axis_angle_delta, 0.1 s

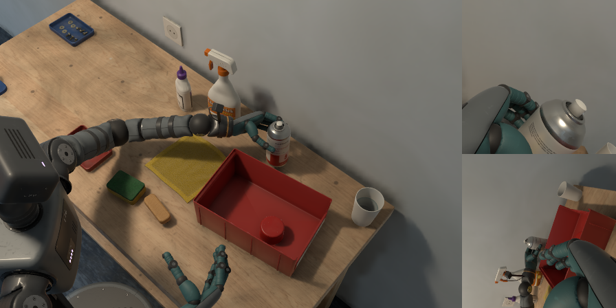R 409 -101 303, -21 97 14, 88 25 -40, 96, tips 15 -12 123, 21 106 124, 4 106 125, -13 107 122, -28 104 102. L 634 314 123, 77 -59 -24, -61 -79 -3, 59, tips 15 -5 124, 21 -78 125, 4 -79 125, -13 -79 122, -27 -73 109. Camera 463 -510 1227, 3 58 -82, 100 -5 0

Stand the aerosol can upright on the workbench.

right position: 0.0 0.0 0.0; rotation: 0.60 -0.79 -0.08 0.1
left position: 0.0 0.1 -1.5; rotation: 0.01 1.00 -0.01 1.1; gripper: 4.4; thumb: 0.3 -4.3 -0.9; index: 0.0 2.2 -0.5; middle: 0.1 1.4 -0.3; ring: 0.0 0.6 -0.1; little: 0.0 0.1 0.0
